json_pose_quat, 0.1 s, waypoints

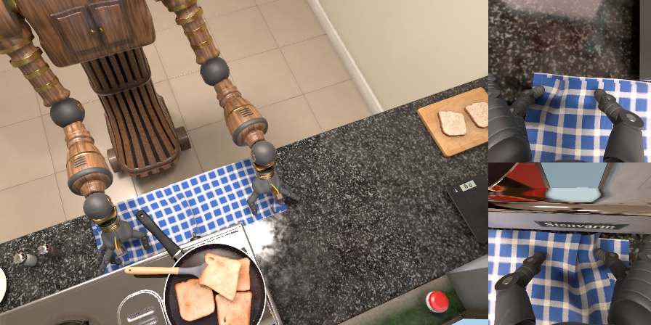R 713 -134 20, 50 8 -86, 13 -99 -2, 79, tips 0 -49 145, 23 103 129, 0 48 147, -23 103 129. L 724 337 20, 50 -3 -87, 0 -100 3, 80, tips 0 50 145, 23 -103 129, 0 -48 147, -23 -102 129. Camera 976 56 1257, -32 20 -93, 37 93 7
{"right": {"position": [0.713, -0.134, 0.020], "rotation": [0.028, -0.963, -0.058, -0.260], "gripper": 0.079, "thumb": [0.000, -0.049, 0.145], "index": [0.023, 0.103, 0.129], "middle": [0.000, 0.048, 0.147], "ring": [-0.023, 0.103, 0.129]}, "left": {"position": [0.724, 0.337, 0.020], "rotation": [0.015, 0.966, 0.004, 0.257], "gripper": 0.080, "thumb": [0.000, 0.050, 0.145], "index": [0.023, -0.103, 0.129], "middle": [0.000, -0.048, 0.147], "ring": [-0.023, -0.102, 0.129]}}

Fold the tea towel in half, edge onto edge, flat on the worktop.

{"right": {"position": [0.713, -0.133, 0.021], "gripper": 0.074, "thumb": [0.000, -0.045, 0.145], "middle": [0.000, 0.043, 0.147]}, "left": {"rotation": [0.017, 0.966, 0.004, 0.258], "gripper": 0.076, "thumb": [0.000, 0.046, 0.145], "index": [0.023, -0.103, 0.128], "middle": [0.000, -0.044, 0.147]}}
